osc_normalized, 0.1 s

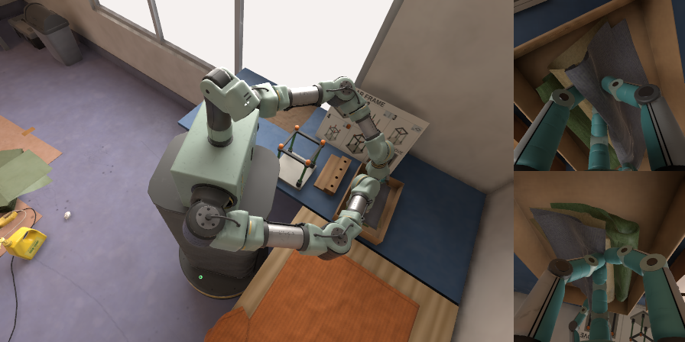R 585 144 864, 29 19 -94, -63 77 -4, 2, tips 0 -1 145, 12 8 144, -11 7 144. L 657 290 865, 34 4 -94, 91 -24 32, 0, tips 0 12 148, 4 -4 149, -6 -4 148. Base. Camera 182 -427 1875, -6 53 -85, 97 22 7

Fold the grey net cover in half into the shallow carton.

[0.000, 0.000, 0.000, 0.000, 0.000, 0.000, 0.99, 0.000, 0.000, 0.000, 0.000, 0.000, 0.000, 0.000, 0.000, 0.000, 0.010, -0.003, -0.007, 0.000, 0.000, 0.000, 0.92, 0.000, 0.000, 0.000, 0.000, 0.000, 0.000, 0.000, 0.000, 0.000, 0.000, 0.000, 0.000]
